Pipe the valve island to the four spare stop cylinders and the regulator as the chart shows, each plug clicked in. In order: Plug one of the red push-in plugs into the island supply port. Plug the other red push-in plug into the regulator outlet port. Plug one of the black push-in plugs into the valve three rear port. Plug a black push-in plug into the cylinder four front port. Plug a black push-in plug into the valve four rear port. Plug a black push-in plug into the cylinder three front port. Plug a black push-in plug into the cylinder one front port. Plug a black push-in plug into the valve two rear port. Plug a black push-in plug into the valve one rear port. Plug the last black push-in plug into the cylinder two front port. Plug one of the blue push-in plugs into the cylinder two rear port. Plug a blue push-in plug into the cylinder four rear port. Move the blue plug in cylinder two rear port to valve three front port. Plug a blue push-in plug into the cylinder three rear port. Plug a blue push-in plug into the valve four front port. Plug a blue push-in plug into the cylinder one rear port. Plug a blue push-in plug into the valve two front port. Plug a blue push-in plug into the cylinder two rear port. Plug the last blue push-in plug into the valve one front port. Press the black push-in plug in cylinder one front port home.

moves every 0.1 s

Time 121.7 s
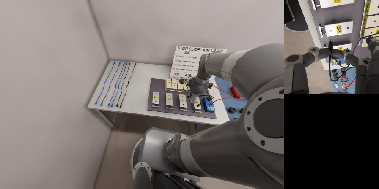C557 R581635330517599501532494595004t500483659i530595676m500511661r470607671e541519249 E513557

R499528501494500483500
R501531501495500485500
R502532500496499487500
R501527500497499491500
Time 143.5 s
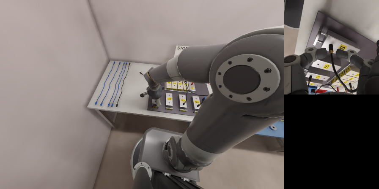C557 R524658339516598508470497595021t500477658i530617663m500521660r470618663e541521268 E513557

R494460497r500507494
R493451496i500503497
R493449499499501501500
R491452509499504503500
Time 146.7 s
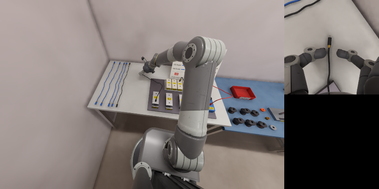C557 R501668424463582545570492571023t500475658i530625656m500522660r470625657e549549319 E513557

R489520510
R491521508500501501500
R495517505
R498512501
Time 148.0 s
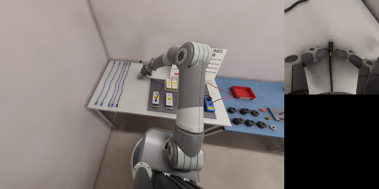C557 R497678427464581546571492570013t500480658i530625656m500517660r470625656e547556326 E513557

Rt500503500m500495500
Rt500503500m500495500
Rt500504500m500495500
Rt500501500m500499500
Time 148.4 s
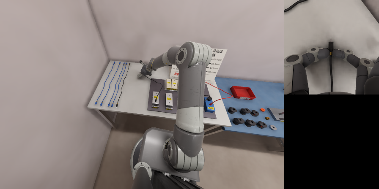C557 R497678427464581546571492570006t500483658i530625656m500512660r470625657e547556326 E513557

Rt500502498i500497502m500495497r500497502
R500500501i500496503r500495504
R500497500t500503498i500495504m500494497r500494505
R500492500i500496504r500496504
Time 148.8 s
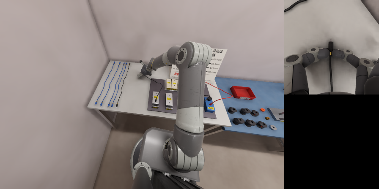C557 R497678427464581546571492569006t500483658i530621659m500511660r470623658e547556326 E513557

R500486500t500504498i500496504m500494497r500496504
R500483500t500505498i500495504m500493497r500495504
R500484500i500497502m500492496r500494505
R500487500t500506497i500497502r500494504
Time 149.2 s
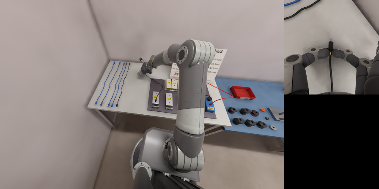C557 R497671427464581546572492569005t500483658i530616664m500511660r470617664e546552323 E513557

R500493500i500494504m500490495r500493505
Rt500507496i500492505
Ri500492505m500489494r500493505
Rt500508496i500492505m500488493r500494504
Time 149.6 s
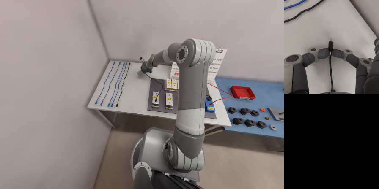C557 R497669427464581546572492569005t500483658i530609669m500511660r470610669e545552322 E513557

R500499500i500492505m500487493r500494503
R501492498500501500500t500509495i500492505m500487492r500496502
R503483496499503500500i500493503m500486492r500496502
R505472491498506500500i500495502r500494503
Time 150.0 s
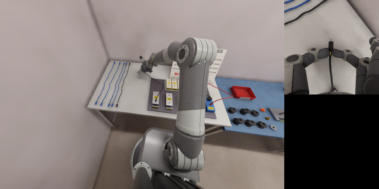C557 R497666427465581547573493568005t500483658i530600674m500511660r470603672e544549320 E513557

R508464486497510500500t500510494i500496502m500485491r500494503
R511458481496514500500t500511494m500484490r500495502
R512455479496516501500t500512493i500500501m500483489r500498501
R513454479496516501500i500502499m500482489r500501500
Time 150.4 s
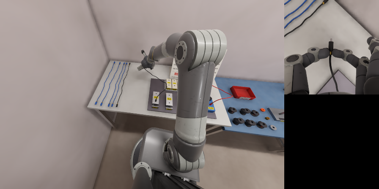C557 R502648419473583549585496553005t500483658i530597676m500511660r470597675e536536305 E513557

R515455478496517501500i500503498r500503499
R517458478496518501500t500513492i500504497m500481488r500504498
R519461479497518500500i500504498m500480487r500503498
R522465481498518500500t500514492i500503498m500479487r500503498
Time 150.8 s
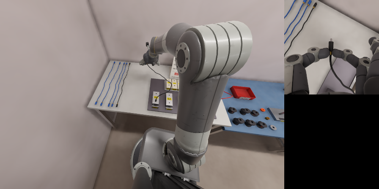C557 R509630410484585550596500529005t500483659i530601673m500511661r470601673e531527287 E513557

R524469481499518500500t500514491m500479486
R526473482499519499500
R528475484500519498500t500515491m500477485r500499500
R529478485501518497500t500515490i500499501m500477484r500498501
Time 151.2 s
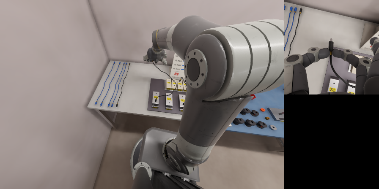C557 R521617402499585553600500502005t500483659i530602672m500511661r470602672e532523274 E513557

R530480485501518497500
R532483486502518496500t500516490i500498502m500475483r500498501
R533486488502518496500
R532488489501519496500t500517489i500497501m500474482r500498501
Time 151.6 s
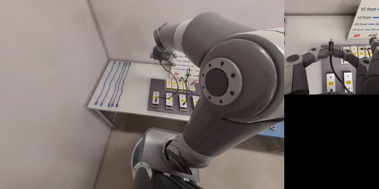C557 R535610396516583553597497476005t500483659i530601674m500511661r470600673e535520266 E513557

R532489490500519496500
R532492491500518496500t500518488i500498501m500473481r500497501
R532495492499518496500i500498501m500473480r500497502
R531499494497519498500
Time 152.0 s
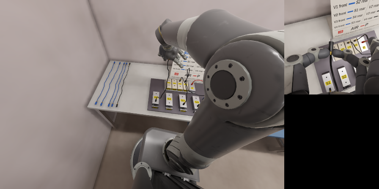C557 R549606392534582546587492451005t500483659i530598675m500511661r470597675e536520266 E513557

R529503497495518499500t500519487i500497501m500472479r500498501
R527508500494517501500
R525512502493517503500t500518488i500498501m500474481r500498501
R522517504492515505500t500515490i500498501m500478485r500498501
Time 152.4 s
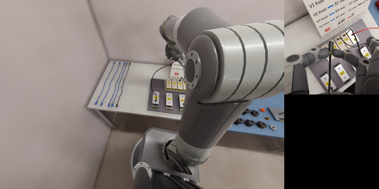C557 R561609391542586529571489430005t500483659i530595676m500511661r470595676e529523276 E513557

R519521507492513506500t500516489m500475483
R517523507491512509500t500518488m500473481
R515523506490511511500t500520487m500471479
R514522505490508512500
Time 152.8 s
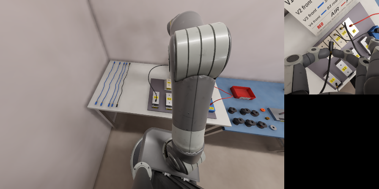C557 R569619393534594508558486419004t500483659i530594677m500511661r470594677e527531293 E513557

R511521504491506513500
R508519503491505514500
R506518503490503515500
R505518502490501516500
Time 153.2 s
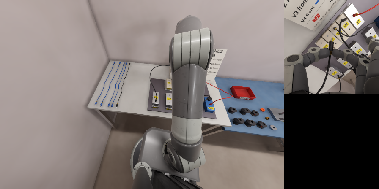C557 R572628394514599491554485417004t500483659i530594677m500511661r470594677e533539308 E513557

R504517501491501516500
R502518501491501516500
R501520500491500515500
R501524500490500515500
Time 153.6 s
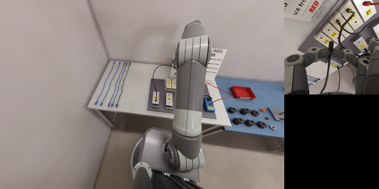C557 R572636394492597477557486419004t500483659i530594677m500511661r470594677e542550320 E513557

R501527499490500515500
R501530499492500514500
R500530498493500512500
R499526497495500509500
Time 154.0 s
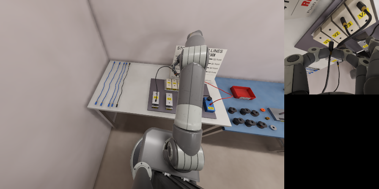C557 R572648394472589464560487421004t500483659i530594677m500511661r470594677e553563330 E513557

R499520498497500505500t500517489i500499500m500474483r500499500
R499510499499500502500t500514491i500495502m500479487r500496502
Rt500511493i500496502m500484491
Ri500499501r500499500
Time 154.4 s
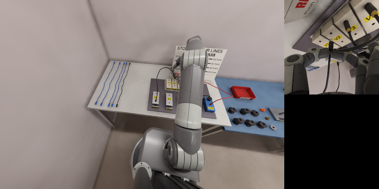C557 R571654393468587462561488421004t500483660i530591678m500511661r470591678e555567332 E513557

Ri500502499r500502499
hold
hold
R501503500500500501500i500502499r500502499
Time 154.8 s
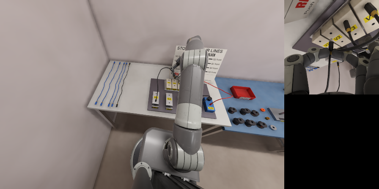C557 R571654393468587462561488421004t500483660i530592677m500511661r470592677e555567332 E513557

R501505500501500502500
R502508500502500502500
R502509499502501502500
R501508499
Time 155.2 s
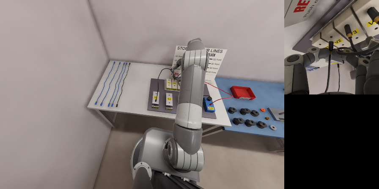C557 R572657393465587464560491421004t500483660i530593677m500511661r470594677e556568333 E513557

R500506499
R498504498
R497503498
R497503498
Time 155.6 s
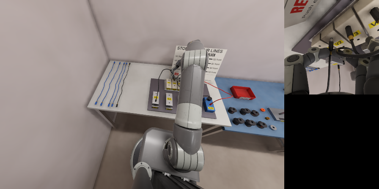C557 R571659392465587464560491421004t500483660i530593677m500511661r470594677e556568333 E513557

R498503498
R499503499
R501502501501500500500t500512493i500501500m500483490r500501500
R503501501504499497500t500514491m500480487
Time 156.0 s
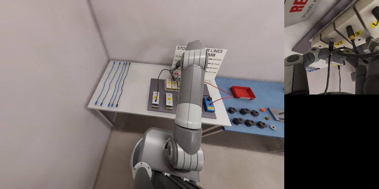C557 R571660392466587465560492421004t500483659i530594676m500511661r470594677e555567332 E513557

R504500501507499494500t500516490m500477485
R504500501508499493500t500517489m500475483
R505500501508499492500t500519488m500473481
R506500501509500492500t500521486m500470478
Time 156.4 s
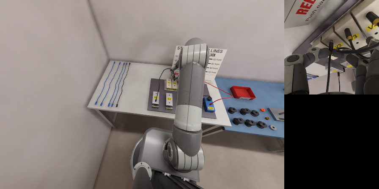C557 R572659393476594476561495421004t500483659i530594676m500511661r470594677e550559328 E513557

R505501501509500492500
R505501501509500491500
R504502501508500492500
R502503500505500495500
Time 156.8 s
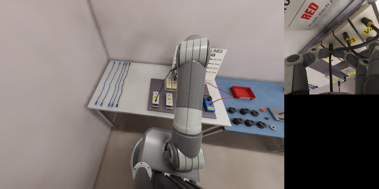C557 R574659394486598488561499420004t500483659i530594676m500511661r470594677e544552322 E513557

R502505499
R501507500
R501508500
R502509500
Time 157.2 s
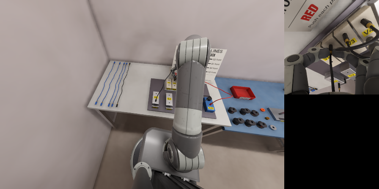C557 R575660394487599489561499420004t500483659i530594676m500511661r470594677e543551322 E513557

R502509501
R500507500
R499506499
hold
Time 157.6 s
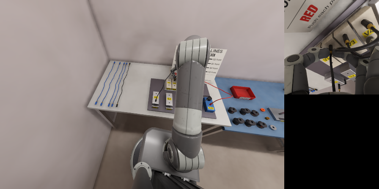C557 R575661394487599489560499420004t500483659i530594676m500511661r470594677e543551322 E513557

hold
R500500501500500500500
hold
hold
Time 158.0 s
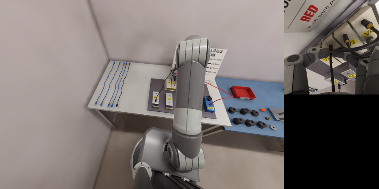C557 R575661394487599489560499420004t500484660i530594676m500511662r470594677e543551322 E513557

R500501500
Rt500519487i500502499m500471479r500502499
Rt500512491i500512494m500481487r500512494
Rt500503496i500517491m500497495r500521487
Rt500498498i500521487m500505498r500521487
Ri500517488m500506499r500516489
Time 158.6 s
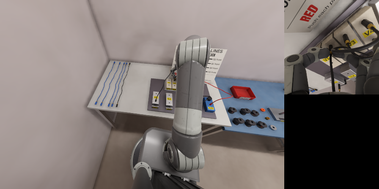C557 R575661394487599489560499420005t500483658i530610668m500512660r470611667e543551322 E513557

Rt500497499i500514489m500506500r500511492
Rt500498500i500509492m500505500r500509493
Rm500502500
R501498501t500494500m500505500
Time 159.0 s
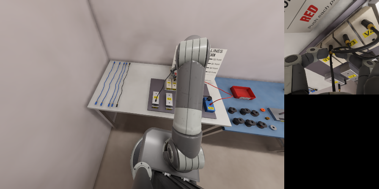C557 R575661394487599489560499420014t500481657i530623658m500518660r470624657e543551322 E513557

R502493502
R503485504501499501500
R503472509505499504500
R502464512509500507500
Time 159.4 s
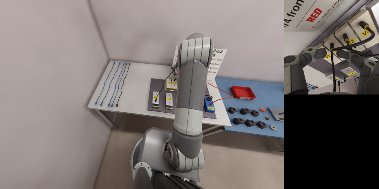C557 R576654396485599492561503421023t500476657i530624657m500522660r470625657e545549320 E513557

R500465514512500510500
R498468515514500511500t500500501
R498467515515500512500
R497461513515500511500
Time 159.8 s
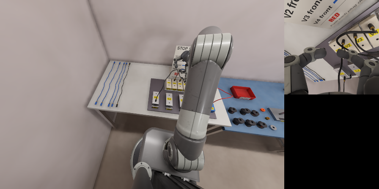C557 R574639403470595511559528424023t500475658i530624657m500522660r470625657e551543312 E513557

R497455512513500510500
R497450510511500509500
R497448508507500506500
R496449505504498503500
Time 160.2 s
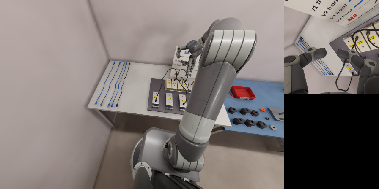C557 R573617408459587526554547430023t500476658i530624657m500522660r470625657e555537305 E513557

R492456500502493500500
R489467495501488497500
R485480491501484496500
R482490489502482496500
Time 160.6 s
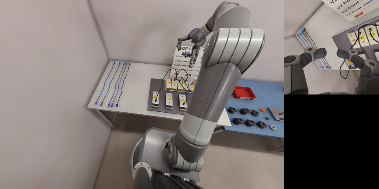C557 R568602406458588522566546441023t500476658i530624657m500522660r470625657e554535303 E513557

R483496488502482496500
R483499488502482496500
R483501488502482496500
R482501487502482496500
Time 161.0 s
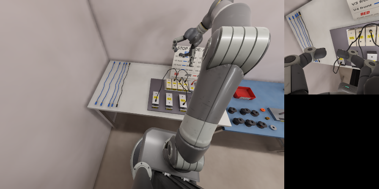C557 R561602401459590514582543464023t500476658i530624657m500522660r470625657e552533300 E513557

R483502487503482496500
R483503487503482496500
R483503487503482496500
R482504487504482497500
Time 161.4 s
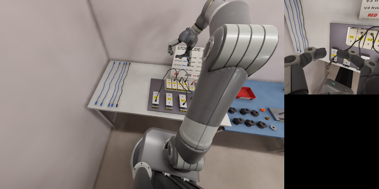C557 R553603395462592507592539490023t500476658i530624657m500522660r470625657e550531296 E513557

R482505487504482497500
R481505487504482497500
R480505487504482498500
R480505486504482498500
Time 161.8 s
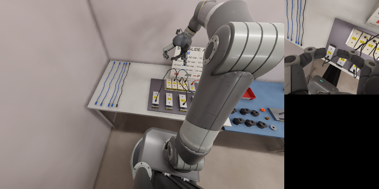C557 R545605389464593503592535519023t500476658i530624657m500522660r470625657e548528291 E513557

R479506486504483498500
R478506487504483498500
R478507487504482498500
R478507488505482499500
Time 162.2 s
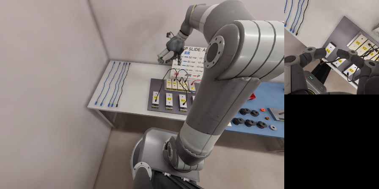C557 R536608383466594500584530545023t500476658i530624657m500522660r470625657e546526286 E513557

R477507487505482500500
R476507487504482500500
R475509487504482500500
R475510487505482500500
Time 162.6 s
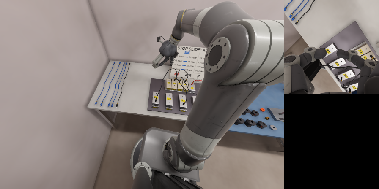C557 R525612377467594498568526569023t500476658i530624657m500522660r470625657e544524282 E513557

R475509487505482500500
R474509487504483500500
R473510488504483501500
R473510488504482502500
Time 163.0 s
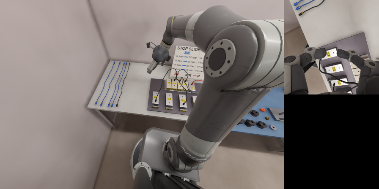C557 R513616371467594495547521586023t500476658i530624657m500522660r470625657e542523280 E513557

R473510487504482502500
R473511488504482502500
R474512489504482502500
R474513489504482502500
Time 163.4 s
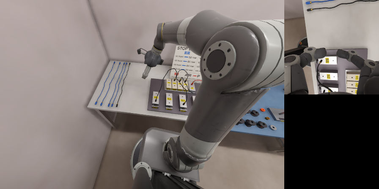C557 R502621366466594492520516597023t500476658i530624657m500522660r470625657e541524280 E513557

R474512490504483503500
R474512490503483504500
R475513490503482504500
R476514491503482504500
